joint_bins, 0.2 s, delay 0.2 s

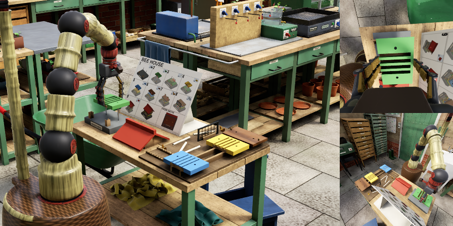R joints -37 22 5 90 0 63 -54, 516 369 121, -1 0 -100, 100 2 -1, 99. Torso joints 52. Base. Camera -760 -1545 952, 60 71 -37, 76 -65 -1

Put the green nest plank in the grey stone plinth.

128 128 128 128 128 128 128 174 128 128 128 128
